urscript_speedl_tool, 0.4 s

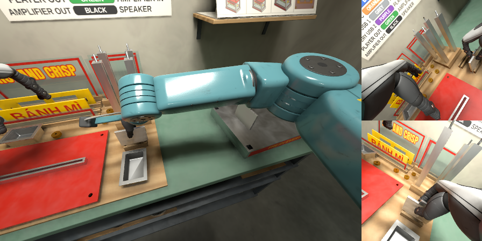R -161 315 266, -25 97 -7, -28 0 96, 1, tips 15 38 124, 20 54 126, 5 55 125. L -358 190 228, 0 100 0, 0 0 -100, 96, tips 15 12 123, 21 -106 124, 4 -106 125. Base. Head 0 45. Camera 403, 0 70 71, 100 0 0

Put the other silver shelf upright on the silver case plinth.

speedl(in_tool([-0.034, 0.020, -0.128, -0.19, -0.20, 0.16]), a=5) # right
rq_move(255) # right
set_thumb([0.000, 0.000, 0.000]) # right
set_index([0.000, 0.000, 0.000]) # right
set_middle([0.000, 0.000, 0.000]) # right
speedl(in_tool([0.000, 0.000, 0.000, 0.00, 0.00, 0.00]), a=5) # left
rq_move(0) # left
set_thumb([0.000, 0.000, 0.000]) # left
set_index([0.000, 0.000, 0.000]) # left
set_middle([0.000, 0.000, 0.000]) # left
set_base([0.000, 0.000, 0.000])
set_head([0.00, 0.00])
